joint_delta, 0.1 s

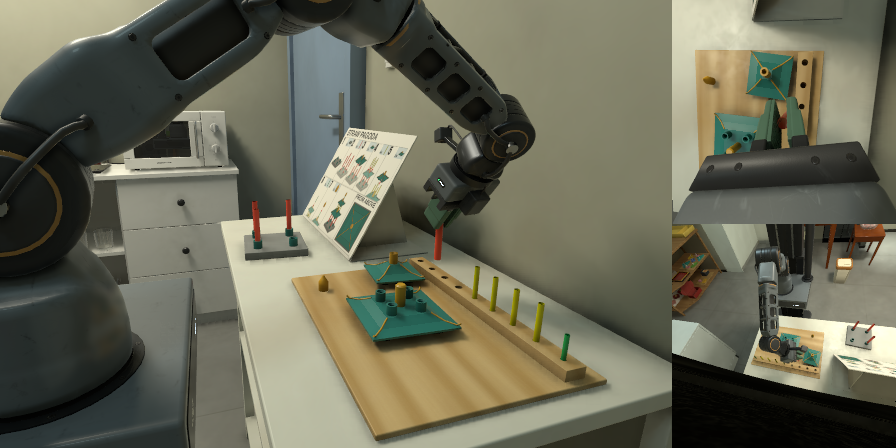R joints -11 47 76 41 65 68, 584 214 143, -12 59 -80, 98 20 0, 11. Torso joints 451. Base. Camera 211 -394 320, 29 92 -27, 96 -30 0

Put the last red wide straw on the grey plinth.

R450455557516463526489 B500500500
